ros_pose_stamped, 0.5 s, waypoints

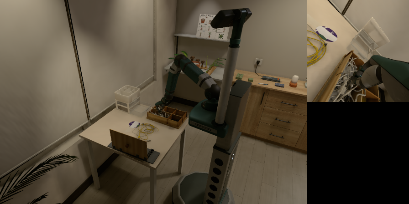R 571 -130 85, -6 -11 -99, 99 -11 -5, 0, tips 15 41 125, 24 46 124, 7 51 126. Base. Camera -329 1239 1151, 50 -70 -51, -82 -58 0
pose: {position: {x: 0.5706, y: -0.1299, z: 0.0849}, orientation: {x: 0.741, y: 0.668, z: -0.058, w: 0.019}}
gripper: {position: 0.0000}
thumb: {thumb_x: 0.0146, thumb_y: 0.0413, thumb_z: 0.1249}
index: {index_x: 0.0237, index_y: 0.0461, index_z: 0.1243}
middle: {middle_x: 0.0072, middle_y: 0.0515, middle_z: 0.1259}
base: {forward: 0.0000, left: 0.0000, turn_left: 0.000}

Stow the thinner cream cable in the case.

pose: {position: {x: 0.5400, y: -0.1350, z: 0.0552}, orientation: {x: 0.737, y: 0.672, z: -0.049, w: 0.056}}
gripper: {position: 0.0005}
thumb: {thumb_x: 0.0161, thumb_y: 0.0526, thumb_z: 0.1210}
index: {index_x: 0.0222, index_y: 0.0431, index_z: 0.1238}
middle: {middle_x: 0.0058, middle_y: 0.0448, middle_z: 0.1230}
base: {forward: 0.0001, left: 0.0000, turn_left: 0.000}
